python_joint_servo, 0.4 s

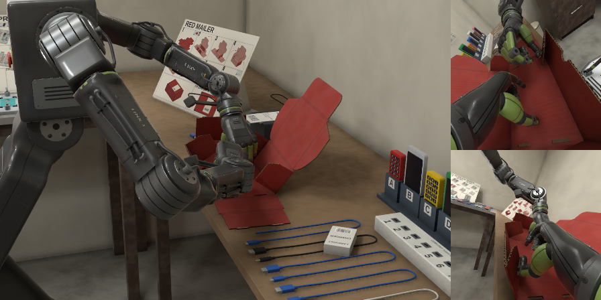R joints 29 42 -64 96 138 -30 -80, 369 -4 848, -8 70 -71, 38 68 63, 19, tips 17 21 107, 17 68 107, 6 43 73, -10 40 65, -21 39 58. L joints 64 36 -91 92 -89 43 141, 436 53 817, 1 0 -100, -8 100 0, 53, tips 15 -1 125, 15 -93 126, 7 -44 74, -10 -41 66, -22 -39 59. Torso joints 457. Base. Camera -49 -1480 1471, 27 90 -35, 96 -29 -1
right.servo_j([0.500, 0.733, -1.118, 1.680, 2.402, -0.531, -1.405])
right.gripper.move(0.019)
right.move_thumb(0.017, 0.021, 0.107)
right.move_index(0.017, 0.068, 0.107)
right.move_middle(0.006, 0.043, 0.073)
right.move_ring(-0.010, 0.040, 0.065)
right.move_little(-0.021, 0.039, 0.058)
left.servo_j([1.113, 0.629, -1.586, 1.598, -1.554, 0.749, 2.453])
left.gripper.move(0.053)
left.move_thumb(0.015, -0.001, 0.125)
left.move_index(0.015, -0.093, 0.126)
left.move_middle(0.007, -0.044, 0.074)
left.move_ring(-0.010, -0.041, 0.066)
left.move_little(-0.022, -0.039, 0.059)
torso.move(0.457)
base.move(0.000, 0.000, 0.000)

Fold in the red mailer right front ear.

right.servo_j([0.642, 0.777, -1.152, 1.656, 2.375, -0.630, -1.283])
right.gripper.move(0.029)
right.move_thumb(0.017, 0.015, 0.108)
right.move_index(0.016, 0.074, 0.107)
right.move_middle(0.006, 0.043, 0.074)
right.move_ring(-0.010, 0.040, 0.066)
right.move_little(-0.021, 0.039, 0.060)
left.servo_j([1.088, 0.627, -1.592, 1.576, -1.548, 0.738, 2.420])
left.gripper.move(0.038)
left.move_thumb(0.014, -0.010, 0.125)
left.move_index(0.016, -0.084, 0.126)
left.move_little(-0.022, -0.040, 0.059)
